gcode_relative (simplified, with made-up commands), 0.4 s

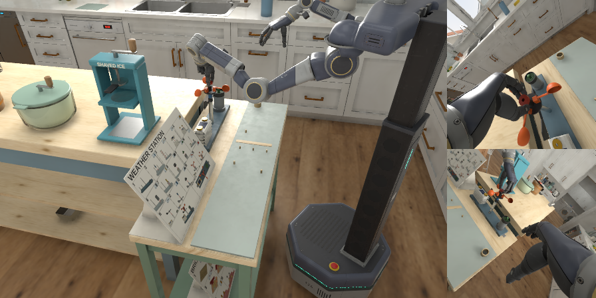R 584 -116 1121, 10 14 -99, 57 80 17, 96, tips 15 -12 123, 21 106 124, 4 106 125, -13 107 122, -28 104 102. L 644 277 1046, 0 0 -100, -57 82 0, 19, tips 16 -30 124, 24 -65 126, 6 -63 125, -10 -42 56, -22 -41 51. Base. Camera -352 1214 1705, 56 -57 -61, -73 -69 -2

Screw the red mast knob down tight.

T2 G91 G1 X-0.2 Y0.2 Z-0.6 A0.0 B0.0 C3.1 S17.0
T2 M100 (thumb) -0.7 22.4 7.3
T2 M100 (index) 1.9 -13.0 3.7
T2 M100 (middle) 0.2 -6.9 2.2
